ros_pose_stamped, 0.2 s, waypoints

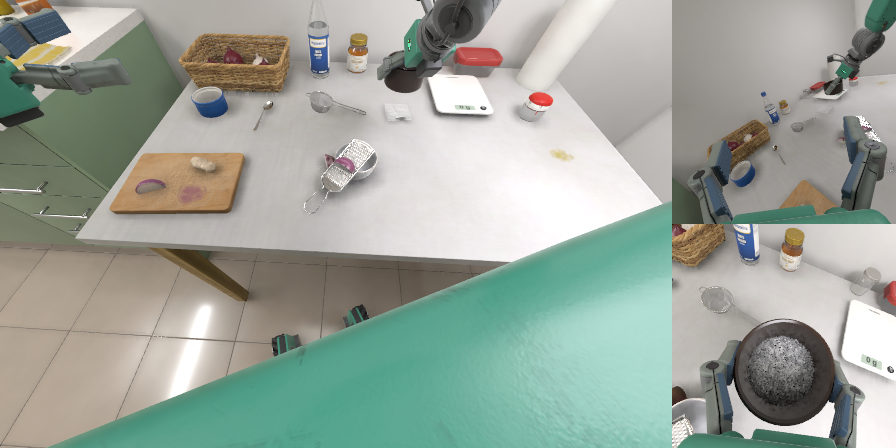R 572 -348 944, 67 -13 -73, -19 -98 0, 93. L 515 150 1075, 53 -84 -7, -84 -52 -13, 116. Base. Camera 107 -16 1199, 48 -18 -86, -34 -94 1
right_pose: {position: {x: 0.5720, y: -0.3475, z: 0.9440}, orientation: {x: 0.926, y: -0.089, z: 0.365, w: 0.035}}
right_gripper: {position: 0.0926}
left_pose: {position: {x: 0.5153, y: 0.1503, z: 1.0750}, orientation: {x: 0.616, y: -0.393, z: 0.618, w: 0.291}}
left_gripper: {position: 0.1160}
base: {forward: 0.0000, left: 0.0000, turn_left: 0.000}

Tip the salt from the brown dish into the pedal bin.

right_pose: {position: {x: 0.5715, y: -0.3494, z: 0.9438}, orientation: {x: 0.926, y: -0.089, z: 0.365, w: 0.033}}
right_gripper: {position: 0.0830}
left_pose: {position: {x: 0.5150, y: 0.1480, z: 1.0757}, orientation: {x: 0.616, y: -0.394, z: 0.617, w: 0.289}}
base: {forward: -0.0113, left: -0.0205, turn_left: -0.001}
